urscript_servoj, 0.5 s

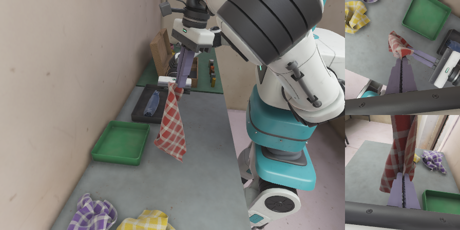R joints 84 27 -97 96 133 -35 -61, 414 128 198, -16 85 -50, 98 18 0, 3. L joints 136 39 -104 113 -59 91 115, 380 151 358, 14 2 -99, 70 -71 8, 2. Torso joints 388. Base. Camera 260 681 624, 21 -78 -58, -96 -28 4
servoj([1.4664, 0.4649, -1.7010, 1.6694, 2.3288, -0.6115, -1.0565]) # right
rq_move(249) # right
servoj([2.3758, 0.6829, -1.8119, 1.9745, -1.0365, 1.5811, 2.0108]) # left
rq_move(251) # left
set_torso([0.388])
set_base([0.000, 0.000, 0.0000])

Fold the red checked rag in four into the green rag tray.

rq_move(255) # right
rq_move(255) # left
set_base([0.000, 0.000, -0.0006])
